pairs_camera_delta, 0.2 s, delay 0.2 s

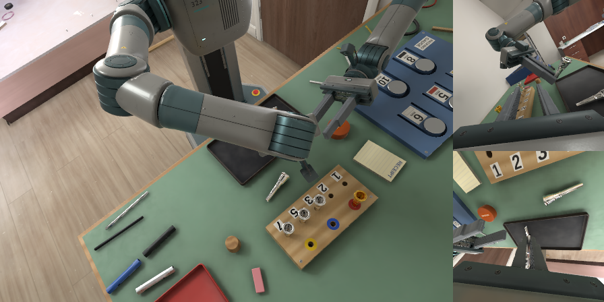R 141 -44 739, 12 -8 99, -93 35 14, 10. L 223 -51 701, -62 74 -25, -61 -27 74, 44. Camera 735, -17 -48 -86

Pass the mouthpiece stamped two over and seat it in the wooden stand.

R: position x=+37 y=-16 z=-17 rotation rx=+11.4 ry=+1.1 rz=+7.6 grip=-10 | L: position x=-12 y=-56 z=+15 rotation rx=-6.2 ry=+12.8 rz=+10.0
